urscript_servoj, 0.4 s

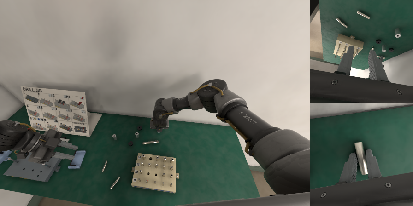R joints 77 3 -120 79 -54 -27 -9, 560 -69 17, 34 -3 -94, -8 -100 0, 19. L joints 87 81 -102 128 -53 15 -133, 350 330 211, 0 -57 -82, 100 0 0, 30. Torso joints 851. Base. Camera 130 -6 727, 68 -5 -73, -8 -100 0
servoj([1.3482, 0.0603, -2.0966, 1.3769, -0.9473, -0.4689, -0.1639]) # right
rq_move(210) # right
servoj([1.5125, 1.4070, -1.7835, 2.2258, -0.9206, 0.2531, -2.3167]) # left
rq_move(186) # left
set_torso([0.851])
set_base([0.000, 0.000, 0.0000])

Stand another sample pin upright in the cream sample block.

servoj([1.3613, 0.0721, -2.0689, 1.4096, -0.9947, -0.4715, -0.0916]) # right
rq_move(255) # right
set_base([0.000, 0.000, -0.0001])
